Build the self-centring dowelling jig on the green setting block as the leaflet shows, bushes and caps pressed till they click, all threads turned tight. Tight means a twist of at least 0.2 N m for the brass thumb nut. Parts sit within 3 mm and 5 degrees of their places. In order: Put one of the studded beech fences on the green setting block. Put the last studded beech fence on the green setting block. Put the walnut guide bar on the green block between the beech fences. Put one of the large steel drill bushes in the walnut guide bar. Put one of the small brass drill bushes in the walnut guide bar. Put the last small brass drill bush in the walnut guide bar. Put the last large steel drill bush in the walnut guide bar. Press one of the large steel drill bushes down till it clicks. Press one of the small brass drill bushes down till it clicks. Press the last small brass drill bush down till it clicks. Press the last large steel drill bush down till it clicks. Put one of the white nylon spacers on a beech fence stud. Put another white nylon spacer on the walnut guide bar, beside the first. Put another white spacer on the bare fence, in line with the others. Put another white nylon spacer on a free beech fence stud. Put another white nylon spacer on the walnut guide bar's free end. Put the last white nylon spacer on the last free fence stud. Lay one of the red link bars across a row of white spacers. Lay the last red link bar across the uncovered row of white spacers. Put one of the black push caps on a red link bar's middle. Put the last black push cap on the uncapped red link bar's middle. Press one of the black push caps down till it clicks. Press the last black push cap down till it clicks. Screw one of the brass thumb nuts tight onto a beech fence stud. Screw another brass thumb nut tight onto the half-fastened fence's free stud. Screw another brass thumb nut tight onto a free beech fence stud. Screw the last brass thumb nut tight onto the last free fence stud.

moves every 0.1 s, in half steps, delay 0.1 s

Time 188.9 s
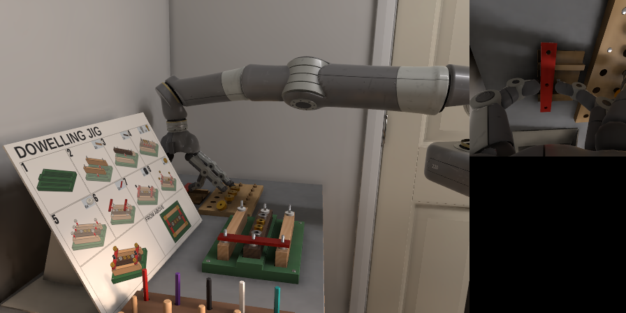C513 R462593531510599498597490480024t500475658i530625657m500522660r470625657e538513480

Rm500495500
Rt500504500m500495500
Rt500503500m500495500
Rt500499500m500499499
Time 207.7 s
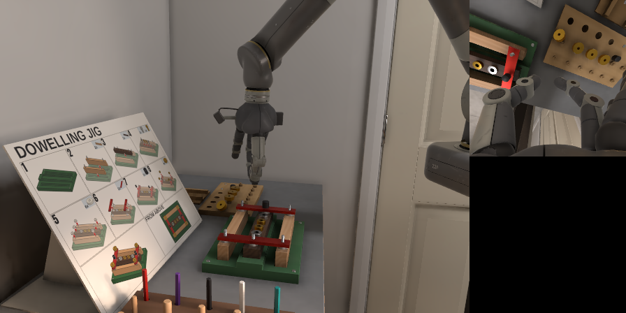C513 R509568493498600503479496598023t500476675i530624657m500521678r470625656e572442436

R483500566500408500500
R483500566498408499500
R481500565499410497500
R480500567501408498500e485516560
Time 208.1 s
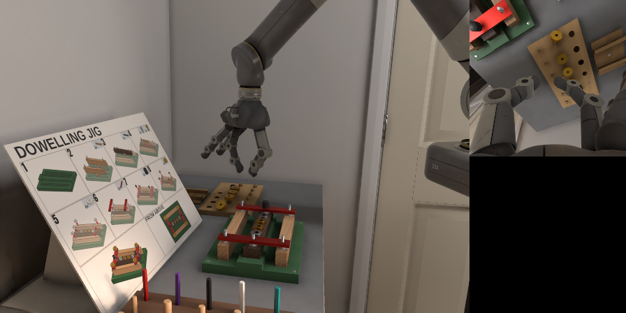C513 R505568508497600500420498560023t500476675i530624657m500521678r470625657e569442454

R481500565500408500500
R482502568500410500500
R481506572502410501500
R480514567502416501500
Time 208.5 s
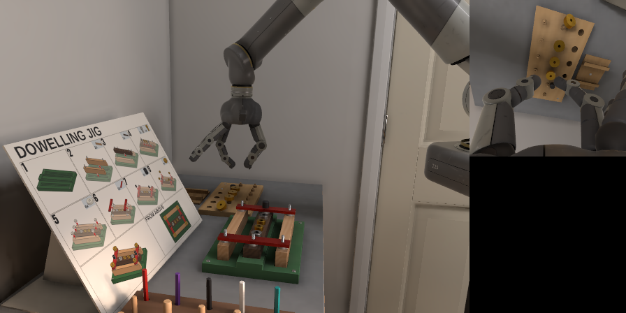C513 R501568523499600499400499493023t500476675i530624657m500521678r470625657e566447468

R483526560501424498500
R487540548501432498500
R489552536502440501500
R495550521501454503500
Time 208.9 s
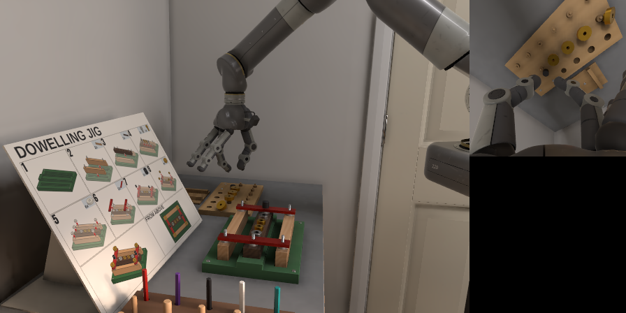C513 R497576536501600499420500440023t500476675i530624657m500521678r470625657e563454482

R497540508501472503500
R499524502502486501500
R501508498502494501500
hold
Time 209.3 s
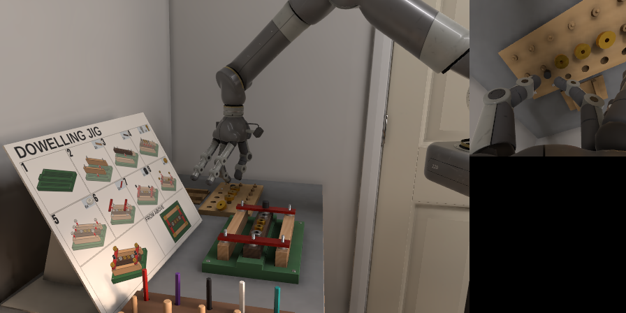C513 R497583538500600500434500425023t500476675i530624657m500521678r470625657e561459487

hold
R500500500
R500504500
R500510500
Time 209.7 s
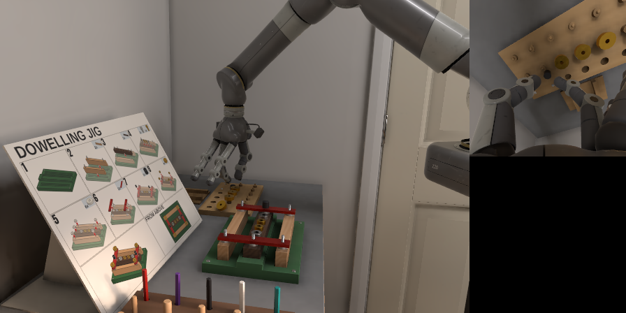C513 R497583538500600500434500425023t500476675i530624657m500521678r470625657e561459487

R501516498
R500520500
R502522501
R500518500
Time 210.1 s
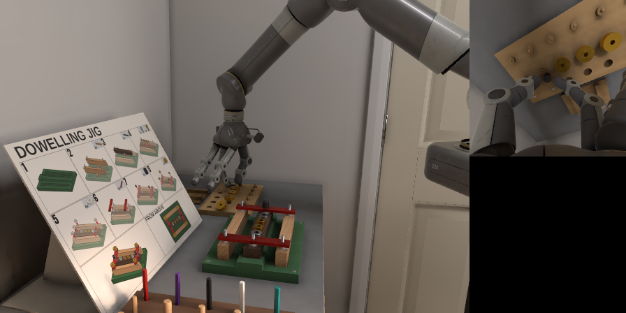C513 R497587538500600500434500425023t500476675i530624657m500521678r470625657e560460487

R500510500
R500504500
hold
hold
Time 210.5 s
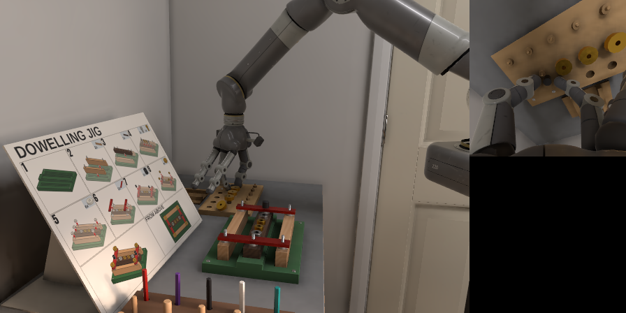C513 R497589538500600500434500425023t500476675i530624657m500521678r470625657e560462488

hold
Rt500504500m500496500
hold
Rm500496500
Rt500504500m500496500
Rt500504500m500496500
Rt500499500m500499500
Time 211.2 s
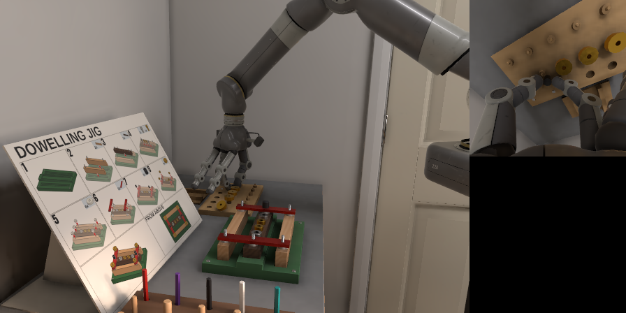C513 R497589538500600500434500425014t500480676i530624657m500517678r470625657e560462488

Rt500502499i500499501m500496498r500498502
Rt500503499i500494505m500495498r500493506
R500496500t500504499i500493506m500495498
R500486500i500492506r500493506
R501470498i500492506r500492506
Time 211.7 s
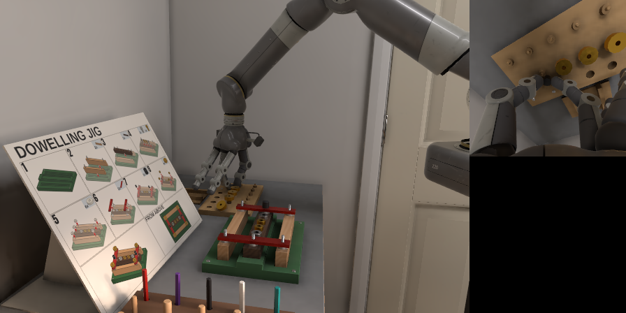C513 R497589538500600500434500425013t500480676i530620661m500516678r470620661e560461488

R502450494t500502499i500492506m500497499
R501438485i500494504r500498502e515468476
R501438473r500498501
R503448455
